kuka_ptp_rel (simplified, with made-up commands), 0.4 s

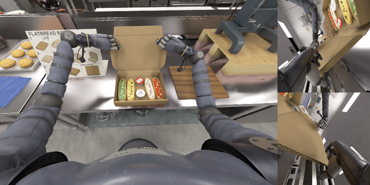R joints 32 23 -5 85 109 -51 -139, 683 -186 232, 94 34 -1, -32 88 35, 30, tips 16 16 107, 16 78 108, 6 44 74, -10 40 66, -21 39 60. L joints 53 26 -26 77 97 -67 -130, 688 101 222, 80 -50 -32, 54 84 4, 31, tips 16 -15 107, 16 -78 108, 6 -44 74, -10 -40 66, -21 -39 60. Torso joints 730. Base. Head -4 57. Camera 120 -5 538, 54 -4 -84, -7 -100 0

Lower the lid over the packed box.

R: PTP_REL {A1 2.94, A2 7.90, A3 -10.08, A4 8.24, A5 -18.35, A6 10.07, A7 25.82}
R: GRIP(29.5)
L: PTP_REL {A1 -1.57, A2 2.12, A3 -5.36, A4 12.16, A5 -19.15, A6 11.41, A7 22.22}
